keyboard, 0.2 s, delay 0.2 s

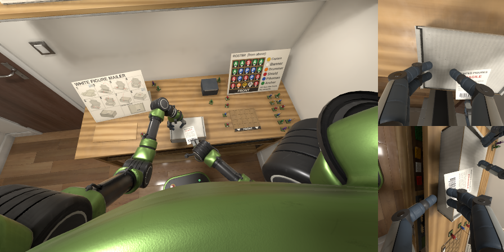R 37 874 256, -19 76 62, -22 -65 73, 18, tips 0 -17 144, 12 19 145, -12 18 145. L -79 856 374, 1 99 -14, 99 0 10, 33, tips 0 26 145, 12 -25 146, -12 -25 146. Base. Head -12 66. Camera 949, 0 91 41, 100 0 0

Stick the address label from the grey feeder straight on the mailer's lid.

R> z8
